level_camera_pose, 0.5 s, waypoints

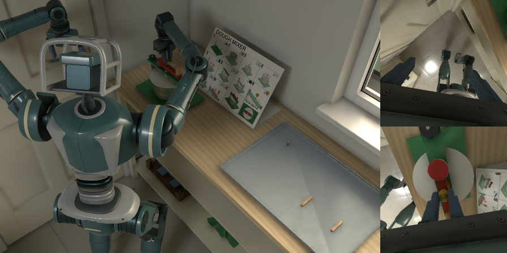R -111 1176 1527, 1 100 0, 75 -1 66, 19. L -493 1026 1360, 0 100 0, 98 0 -18, 110. Base. Camera 2203, -1 73 69, 100 1 0
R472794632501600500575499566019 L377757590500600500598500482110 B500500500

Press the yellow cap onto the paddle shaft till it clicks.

R472797632501600501575499566001
